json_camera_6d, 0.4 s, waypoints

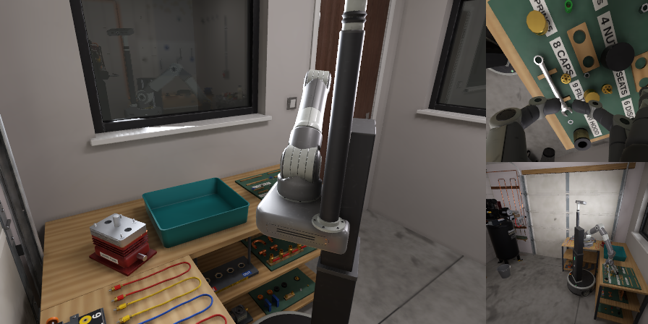R 352 124 1562, 0 94 35, -9 -35 93, 17, tips 0 -22 158, 30 124 157, 0 19 160, -30 124 157. Base. Camera 753, 0 -94 -35
{"arm": {"position": [0.352, 0.124, 1.562], "rotation": [-0.996, 0.031, -0.088, -0.094, -0.346, 0.933], "gripper": 0.017, "thumb": [0.000, -0.022, 0.158], "index": [0.030, 0.124, 0.157], "middle": [0.000, 0.019, 0.160], "ring": [-0.030, 0.124, 0.157]}, "base": [0.000, 0.000, 0.000]}

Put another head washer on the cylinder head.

{"arm": {"position": [0.461, 0.130, 1.594], "rotation": [-0.994, 0.046, -0.104, -0.114, -0.351, 0.929], "gripper": 0.017, "thumb": [0.000, -0.022, 0.158], "index": [0.030, 0.125, 0.157], "middle": [0.000, 0.019, 0.160], "ring": [-0.030, 0.124, 0.157]}, "base": [0.000, 0.000, 0.000]}
